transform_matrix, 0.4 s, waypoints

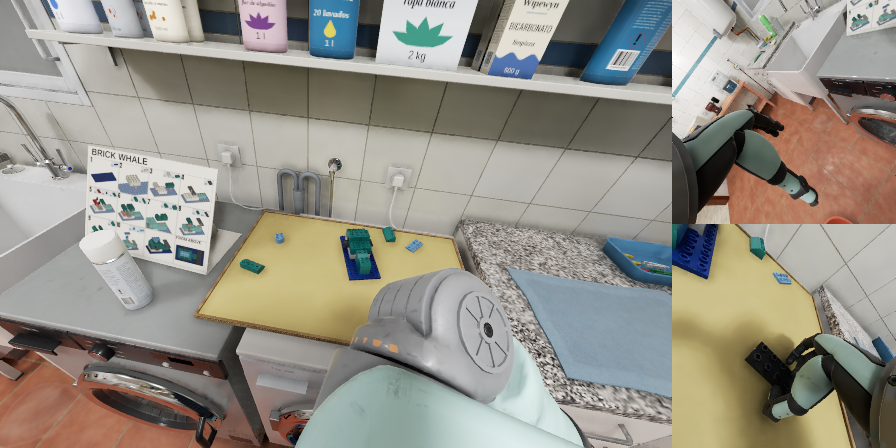R -35 -539 857, 0 0 -100, -19 -98 0, 23, tips 13 15 91, 14 65 91, 5 37 62. L 540 149 1095, 0 0 -100, -100 0 0, 81, tips 13 10 103, 18 -89 104, 3 -90 105. Base. Head -66 36. Camera 68 -79 1431, 28 -74 -61, -91 -41 7
right matrix: 0.982 -0.187 0.003 -0.035 -0.187 -0.982 0.002 -0.539 0.003 -0.002 -1.000 0.857; gripper: 0.023; thumb: 0.013 0.015 0.091; index: 0.014 0.065 0.091; middle: 0.005 0.037 0.062
left matrix: 0.000 -1.000 -0.002 0.540 -1.000 0.000 0.000 0.149 0.000 0.002 -1.000 1.095; gripper: 0.081; thumb: 0.013 0.010 0.103; index: 0.018 -0.089 0.104; middle: 0.003 -0.090 0.105
base: 0.000 0.000 0.000
head: -1.150 0.629

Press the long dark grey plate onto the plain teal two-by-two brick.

right matrix: 0.982 -0.186 0.005 -0.034 -0.186 -0.982 0.006 -0.537 0.004 -0.007 -1.000 0.855; gripper: 0.016; thumb: 0.014 0.020 0.091; index: 0.014 0.059 0.092; middle: 0.005 0.036 0.062
left matrix: 0.000 -1.000 -0.001 0.540 -1.000 0.000 0.000 0.149 0.000 0.001 -1.000 1.095
base: 0.000 0.000 0.001
